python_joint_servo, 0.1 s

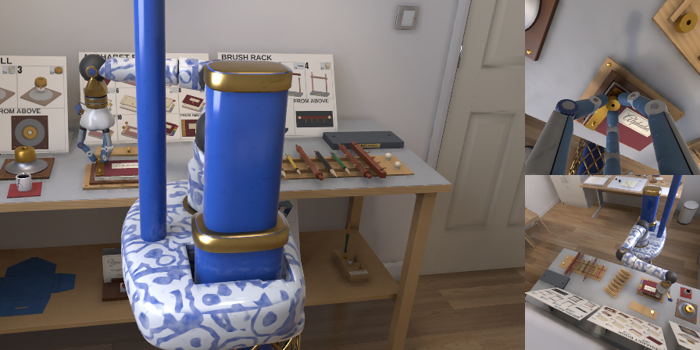R joints 14 85 91 97 -86 91 168, 471 268 853, 1 -1 -100, 9 -100 1, 19, tips 0 -17 146, 16 9 147, -15 9 146. Torso joints 509. Base. Camera -1033 200 1476, 88 -24 -41, -23 -97 6
arm.servo_j([0.247, 1.484, 1.589, 1.698, -1.494, 1.583, 2.938])
arm.gripper.move(0.019)
arm.move_thumb(0.000, -0.017, 0.146)
arm.move_index(0.016, 0.009, 0.147)
arm.move_middle(-0.015, 0.009, 0.146)
torso.move(0.509)
base.move(0.000, 0.000, 0.000)

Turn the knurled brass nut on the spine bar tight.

arm.servo_j([0.248, 1.483, 1.594, 1.698, -1.492, 1.586, 2.819])
arm.gripper.move(0.021)
arm.move_thumb(0.000, -0.019, 0.146)
arm.move_index(0.017, 0.010, 0.147)
arm.move_middle(-0.017, 0.010, 0.146)
torso.move(0.507)
